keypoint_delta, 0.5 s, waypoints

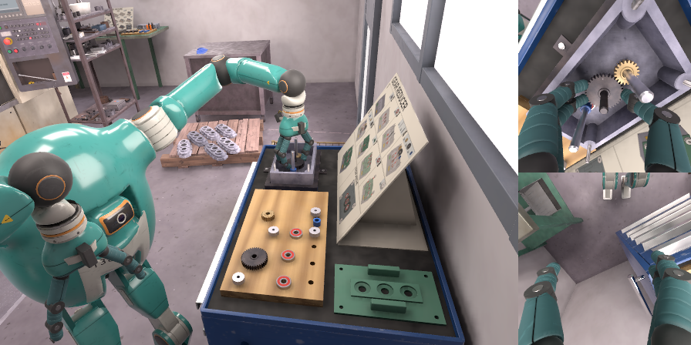R -303 461 388, 0 100 0, 59 0 80, 126, tips 0 -75 146, 12 74 147, -12 74 147. L 64 533 923, 0 100 -1, 86 0 52, 45, tips 0 32 145, 12 -31 147, -12 -31 146. Base. Camera 1534, -4 52 85, 100 8 0

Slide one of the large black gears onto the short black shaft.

R500500500i500500500m500500500 L500497500506501504496501498t500503500i500498500m500498500 B500500500
